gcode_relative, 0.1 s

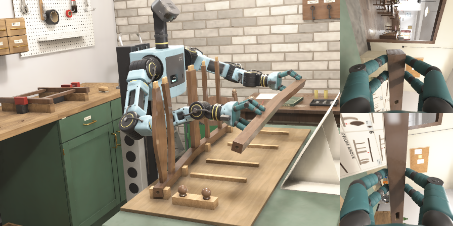R 638 -459 239, 100 -6 -6, 5 -12 99, 26, tips 18 -22 129, 19 21 130, -19 21 130, -19 -22 130. L 656 133 256, 100 -2 -6, 6 1 100, 26, tips 18 20 130, 19 -22 131, -19 -22 131, -19 20 130. Base. Camera 1023 -1887 599, -44 87 -22, 90 44 -7

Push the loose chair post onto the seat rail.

T1 G91 G1 X-8.7 Y0.2 Z8.4 A0.1 B-3.9 C-0.1 S11.4
T2 G91 G1 X-9.7 Y0.9 Z8.1 A-0.3 B-4.2 C-0.2 S11.1
